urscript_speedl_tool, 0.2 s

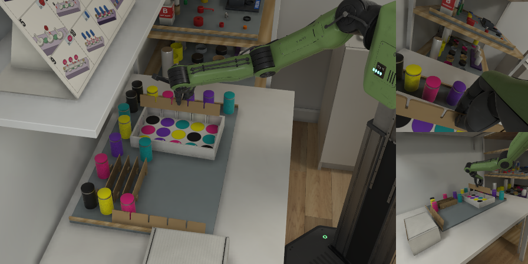R -64 1135 1463, -16 98 9, 38 -2 93, 0, tips 14 41 124, 21 54 125, 5 59 126, -10 40 66. Base. Camera 1293, 0 66 75, 100 0 0

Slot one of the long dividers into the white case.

speedl(in_tool([-0.017, -0.004, 0.104, 0.07, -0.06, 0.25]), a=5)
rq_move(255)
set_thumb([0.000, 0.000, 0.000])
set_index([0.000, 0.000, 0.000])
set_middle([0.000, 0.000, 0.000])
set_ring([0.000, 0.000, 0.000])
set_base([0.000, 0.000, 0.00])
